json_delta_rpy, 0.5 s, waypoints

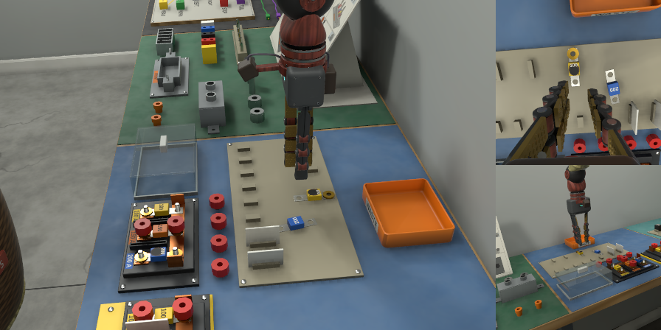R 653 204 86, -1 -1 -100, 19 -98 0, 26. Camera 696 -511 583, -15 81 -57, 99 15 -4

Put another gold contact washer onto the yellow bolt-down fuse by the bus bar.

{"arm": {"position": {"x": 49.3, "y": 15.8, "z": -39.4}, "rotation": {"roll": 0.6, "pitch": -0.4, "yaw": -2.7}}}
